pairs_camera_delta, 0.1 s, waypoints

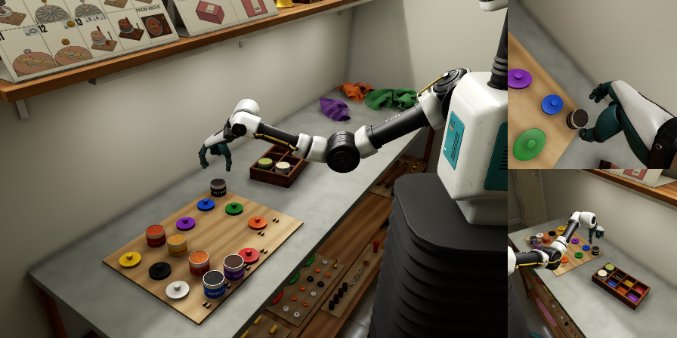R -124 -11 1362, 1 87 50, -94 -17 31, 66, tips 15 6 124, 24 87 125, 6 87 125, -10 40 66, -21 39 60. Base. Camera 792, -1 -87 -50

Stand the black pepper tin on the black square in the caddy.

position x=-1 y=+0 z=+7 rotation rx=-0.1 ry=-0.5 rz=-0.6 grip=+1 thumb thumb_x=+0 thumb_y=+0 thumb_z=+0 index index_x=+0 index_y=+1 index_z=+0 middle middle_x=+0 middle_y=+0 middle_z=+0 ring ring_x=+0 ring_y=+0 ring_z=-1 little little_x=+0 little_y=+0 little_z=+0
